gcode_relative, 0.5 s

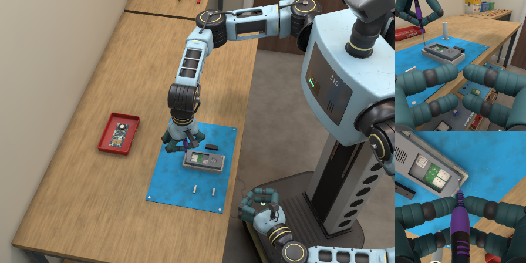R 506 -67 77, 1 -2 -100, 99 12 1, 3, tips 18 -10 107, 19 9 107, -19 5 109, -19 -4 109. L 375 142 76, 11 -99 -12, -99 -11 0, 3, tips 19 10 109, 19 -10 109, -19 -10 109, -19 10 109. Base. Camera 707 680 1135, -19 -59 -79, -95 31 0

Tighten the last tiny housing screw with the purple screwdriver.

T1 G91 G1 X-4.6 Y0.0 Z0.0 A-0.4 B0.1 C-15.5 S0.0
T2 G91 G1 X0.0 Y0.0 Z0.0 A0.0 B0.0 C0.0 S3.3
